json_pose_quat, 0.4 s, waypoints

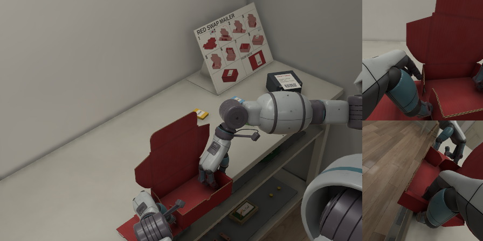R 636 -70 23, -1 -12 -99, 8 99 -12, 6, tips 21 40 154, 30 66 154, 6 67 154. L 662 159 45, 11 -63 -77, -99 -2 -13, 45, tips 20 -13 153, 21 -102 154, 8 -55 93. Base. Camera -90 835 1154, 56 -57 -60, -71 -70 0
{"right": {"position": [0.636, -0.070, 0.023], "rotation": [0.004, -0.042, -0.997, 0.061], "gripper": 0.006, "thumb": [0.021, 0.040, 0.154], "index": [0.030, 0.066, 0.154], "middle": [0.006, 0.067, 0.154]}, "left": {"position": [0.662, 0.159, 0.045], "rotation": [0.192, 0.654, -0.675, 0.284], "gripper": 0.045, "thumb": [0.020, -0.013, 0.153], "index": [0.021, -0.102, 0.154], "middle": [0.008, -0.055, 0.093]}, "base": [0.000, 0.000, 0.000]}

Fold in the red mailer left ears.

{"right": {"position": [0.635, -0.076, 0.009], "rotation": [0.003, -0.040, -0.997, 0.070], "gripper": 0.000, "thumb": [0.025, 0.071, 0.142], "index": [0.029, 0.051, 0.147], "middle": [0.006, 0.060, 0.150]}, "left": {"position": [0.656, 0.099, 0.042], "rotation": [0.206, 0.630, -0.696, 0.278], "gripper": 0.044, "thumb": [0.022, -0.014, 0.153], "middle": [0.008, -0.054, 0.094]}}
